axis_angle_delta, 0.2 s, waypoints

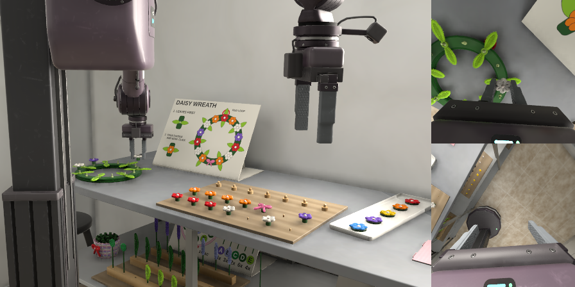R 393 -327 331, 0 0 -100, 0 -100 0, 110. L 41 708 67, -1 0 -100, 99 -11 -1, 31. Base. Camera 185 -999 434, 9 98 -18, 100 -9 1

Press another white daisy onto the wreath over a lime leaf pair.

right position: 0.0 0.0 0.0; rotation: 0.17 -0.99 0.01 0.1
left position: 0.1 -0.1 0.0; gripper: 2.6
